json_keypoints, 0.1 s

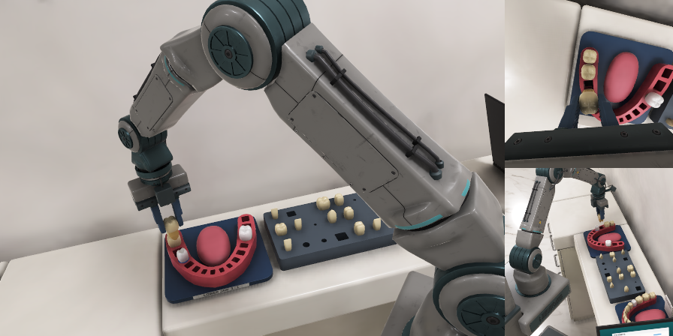R 629 6 131, 1 0 -100, -44 -90 0, 28. Base. Camera 78 379 627, 54 -66 -52, -81 -58 -11
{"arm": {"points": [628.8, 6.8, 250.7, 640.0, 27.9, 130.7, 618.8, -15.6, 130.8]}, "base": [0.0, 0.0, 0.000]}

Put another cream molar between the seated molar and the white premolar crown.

{"arm": {"points": [628.8, 6.8, 224.9, 633.6, 15.4, 104.8, 624.7, -2.9, 104.9]}}
